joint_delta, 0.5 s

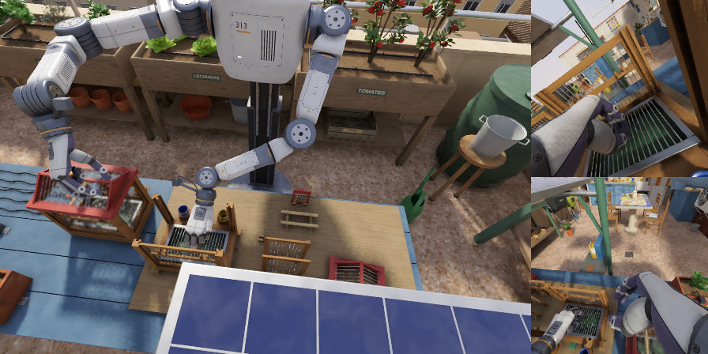R joints 76 65 -72 89 92 -54 42, 628 -317 369, -3 56 -83, 98 -15 -14, 29, tips 15 25 125, 24 69 126, 6 69 125, -10 40 66, -21 39 59. L joints 49 -6 -85 54 -8 -58 94, 634 -127 81, 32 -9 -94, -95 -4 -32, 7, tips 16 -35 124, 25 -58 126, 6 -58 126, -10 -43 56, -22 -42 51. Torso joints 865. Base. Camera 939 132 923, -59 -6 -81, -14 99 3

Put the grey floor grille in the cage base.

R499500500499500501499501t500500500i500500499m500500500r500500500l500500500 L508494512485543508467493t501485495i498508497m500508496r500500500l500500500 B500500500
